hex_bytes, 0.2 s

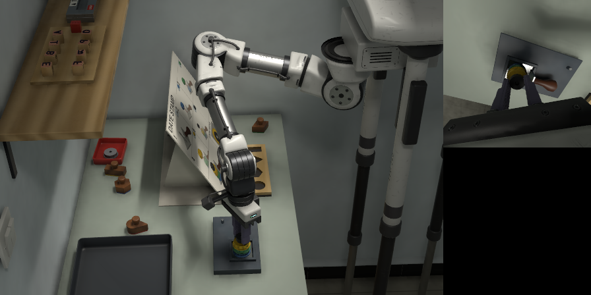R 15 1270 1317, 1 100 -1, -52 1 85, 27. Base. Camera 1351, -2 60 80, 100 3 0

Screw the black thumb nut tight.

8008008007FA7FDD43D9E800800800
